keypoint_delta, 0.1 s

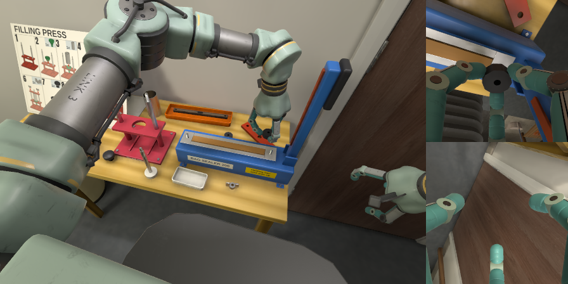R 403 489 245, -1 91 42, 25 -41 88, 80, tips 0 -48 147, 42 24 147, -42 24 147. L 163 459 417, 11 99 -5, 78 -6 62, 28, tips 0 22 146, 19 -11 146, -19 -11 146. Base. Head 17 50. Camera 1476, 0 77 64, 100 0 0

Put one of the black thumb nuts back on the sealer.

R500500500499502496501498504t500500500i500500500m500500500 L514512480488502485506500510t500492497i490506495m509505496 B500500500 E499500
